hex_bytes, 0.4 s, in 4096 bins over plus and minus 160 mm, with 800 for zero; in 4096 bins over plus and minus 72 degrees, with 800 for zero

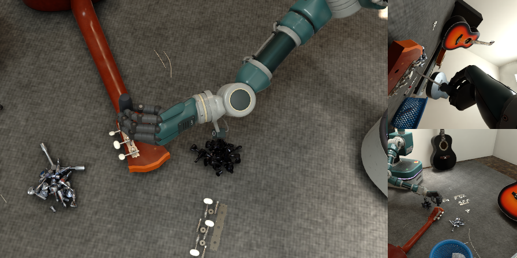R -66 841 459, -94 15 32, -34 -15 -93, 19, tips 4 28 123, 21 60 125, 4 63 126, -13 64 123, -27 63 109. Camera 1004, 7 88 46, 100 -8 0

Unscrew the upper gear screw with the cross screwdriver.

81281B833B7F7FC80CF5B800800800800800800800800800800800800800800800
